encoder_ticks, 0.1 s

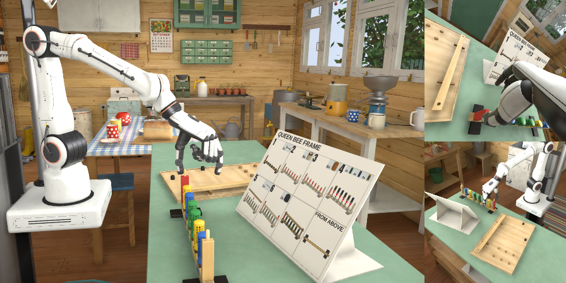R joints 27 -13 127 7 33 -34, 513 -182 148, 1 -2 -100, 97 -24 2, 66, tips 21 5 177, 22 123 178, 9 62 105, -14 57 94, -31 56 84. Torso joints 397. Base. Camera 386 -1229 486, 15 96 -23, 99 -15 1
2360,1900,3496,2129,2427,1664,66,21,5,177,22,123,178,9,62,105,-14,57,94,-31,56,84,397,0,0,2048

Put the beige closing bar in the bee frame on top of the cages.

2298,1908,3500,1978,2387,1921,50,21,16,177,22,111,173,9,62,106,-14,57,94,-30,56,84,397,0,0,2048
